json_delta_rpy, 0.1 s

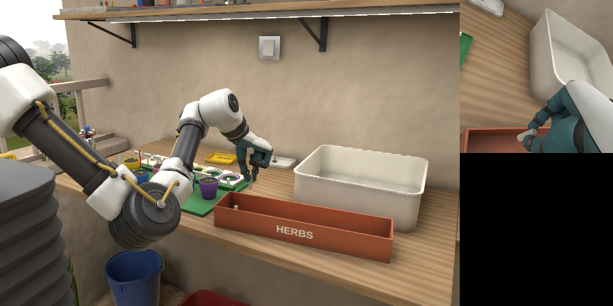R 469 -440 125, 0 0 -100, 89 -46 0, 0, tips 15 36 125, 17 56 126, 6 45 63, -10 43 56, -22 42 51. Base. Camera -349 -776 479, 85 41 -31, 43 -90 -1

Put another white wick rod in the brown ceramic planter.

{"arm": {"position": {"x": -6.9, "y": -10.0, "z": -7.4}, "rotation": {"roll": 0.0, "pitch": -0.1, "yaw": -3.6}}}
